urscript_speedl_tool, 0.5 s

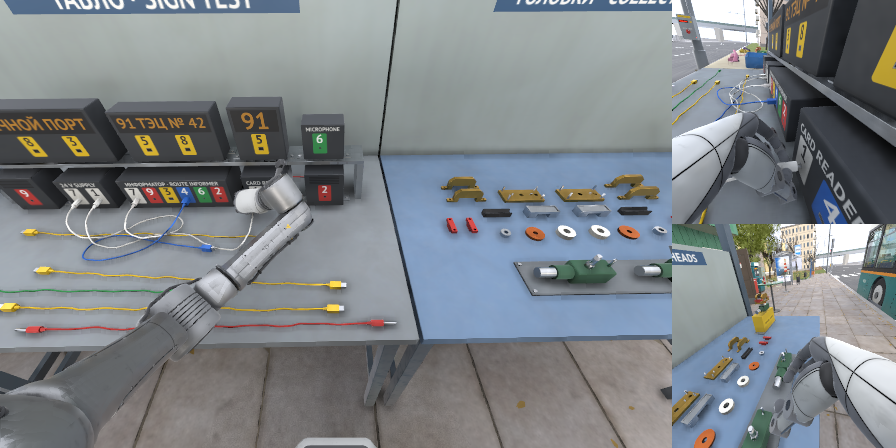R 636 388 313, 0 77 64, 100 0 0, 14, tips 16 29 122, 18 73 123, 7 47 80, -11 43 71. L -250 578 648, -5 79 62, 100 0 8, 1, tips 18 -38 122, 22 -61 123, 7 -49 68, -11 -47 60. Base. Head 0 46. Camera 1434, 0 72 69, 100 0 0

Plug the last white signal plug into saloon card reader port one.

speedl(in_tool([0.000, 0.000, 0.000, 0.00, 0.00, 0.00]), a=5) # right
rq_move(220) # right
set_thumb([0.000, 0.000, 0.000]) # right
set_index([0.000, 0.000, 0.000]) # right
set_middle([0.000, 0.000, 0.000]) # right
set_ring([0.000, 0.000, 0.000]) # right
speedl(in_tool([0.007, 0.002, 0.006, 0.02, -0.04, -0.01]), a=5) # left
rq_move(255) # left
set_thumb([0.004, -0.022, -0.016]) # left
set_index([0.006, 0.017, -0.018]) # left
set_middle([0.000, 0.000, 0.000]) # left
set_ring([0.000, 0.000, 0.000]) # left
set_base([0.000, 0.000, 0.000])
set_head([0.00, 0.00])
